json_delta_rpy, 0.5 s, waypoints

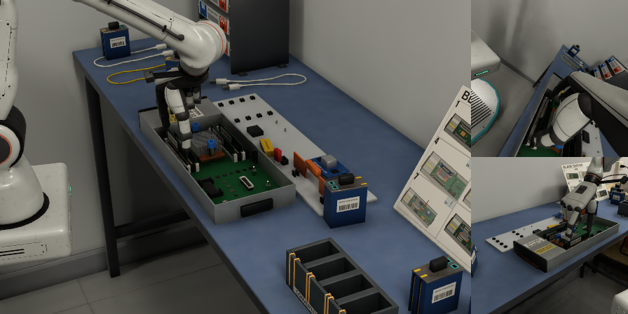R 443 117 960, 0 0 -100, -24 97 0, 73, tips 21 3 177, 21 130 178, 9 64 90, -14 60 80, -31 59 72. Base. Camera 286 -1494 1805, 16 86 -49, 98 -19 -2

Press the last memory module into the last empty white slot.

{"arm": {"position": {"x": -0.6, "y": -0.2, "z": -7.5}, "rotation": {"roll": 0.1, "pitch": 0.0, "yaw": -0.1}, "grip": 0.42, "thumb": {"thumb_x": 0.9, "thumb_y": 21.6, "thumb_z": 0.4}, "index": {"index_x": 1.1, "index_y": -21.3, "index_z": 0.6}, "middle": {"middle_x": 0.0, "middle_y": 0.1, "middle_z": 0.0}, "ring": {"ring_x": -0.3, "ring_y": 0.4, "ring_z": -0.1}, "little": {"little_x": 0.6, "little_y": 0.0, "little_z": -0.2}}, "base": {"forward": 0.6, "left": -0.1, "turn_left": 0.0}}
